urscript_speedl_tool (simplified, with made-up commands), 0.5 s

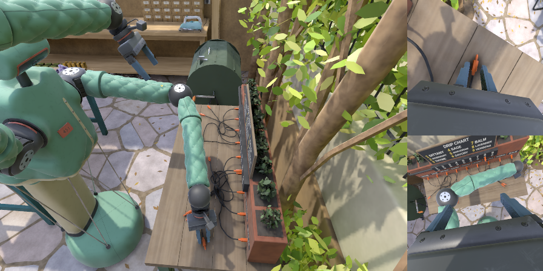R -198 380 769, 50 87 -4, -8 0 -100, 110. L -8 933 382, 7 92 -39, -98 -1 -20, 26. Base. Camera 1761, -1 68 73, 100 1 0

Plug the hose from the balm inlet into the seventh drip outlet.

right: speedl(in_tool([0.000, -0.001, -0.001, 0.00, 0.00, 0.00]), a=5)
right: rq_move(0)
left: speedl(in_tool([-0.003, 0.001, 0.023, 0.01, 0.00, 0.00]), a=5)
left: rq_move(195)
set_base([0.000, 0.000, 0.000])
